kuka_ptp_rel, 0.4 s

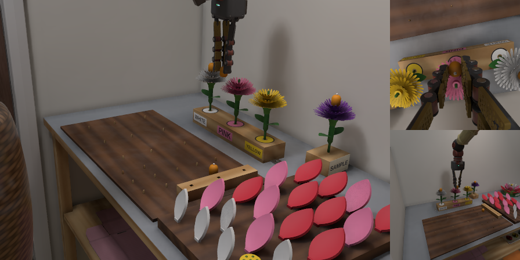R joints 9 41 20 62 0 57 19, 760 -114 215, 0 1 -100, 48 88 1, 19. Torso joints 267. Camera -208 -734 489, 75 55 -37, 60 -80 3

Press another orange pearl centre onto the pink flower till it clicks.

PTP_REL {A1 0.88, A2 6.82, A3 -3.47, A4 -7.56, A5 -0.02, A6 4.23, A7 -0.84}
GRIP(9.4)
